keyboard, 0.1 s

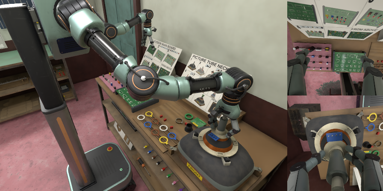R 298 515 490, 0 100 1, -51 -1 86, 49, tips 0 -34 145, 12 34 146, -12 32 146. L 17 422 1329, 0 100 0, 53 0 -85, 126, tips 0 75 145, 12 -74 147, -12 -74 147. Base. Camera 760, -2 56 83, 100 4 0

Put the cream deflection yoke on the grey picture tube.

-
